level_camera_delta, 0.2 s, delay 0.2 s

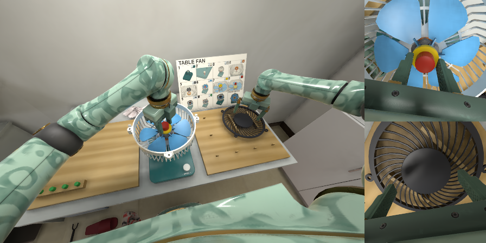R 345 493 427, 0 100 0, 90 0 -43, 110. L -66 373 267, 0 100 -1, 55 0 83, 42. Base. Camera 1366, 0 79 61, 100 0 0

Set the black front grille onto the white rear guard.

R500500500 L499499500500429500500 B500500500
